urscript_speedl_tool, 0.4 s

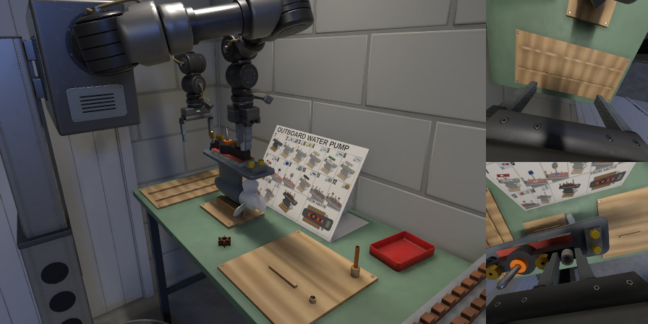R -6 293 986, 0 100 0, 57 0 -82, 30. L -197 347 1312, 0 100 0, -82 0 -57, 110. Base. Camera 560, -1 34 94, 100 3 0

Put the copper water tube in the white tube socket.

speedl(in_tool([0.001, 0.007, -0.050, 0.00, 0.00, 0.00]), a=5) # right
rq_move(186) # right
speedl(in_tool([0.000, 0.000, 0.000, 0.00, 0.00, 0.00]), a=5) # left
rq_move(0) # left
set_base([0.000, 0.000, 0.000])
